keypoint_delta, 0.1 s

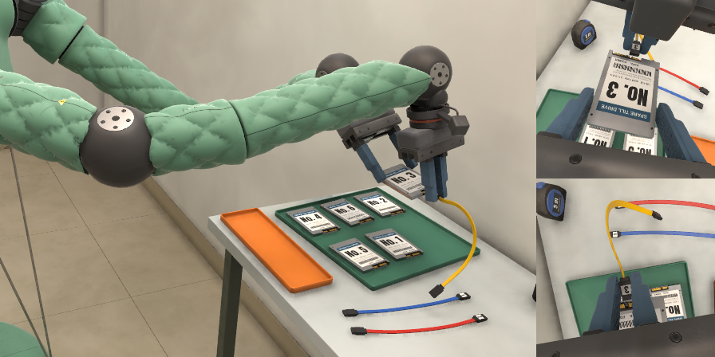R 338 484 1043, 26 96 -14, -81 14 -57, 13. L 281 482 1124, 53 61 -58, -80 14 -58, 69. Camera 671, 4 42 91, 100 -10 0

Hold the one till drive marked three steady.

R499500498490501493511498508 L500500500509498506492501495
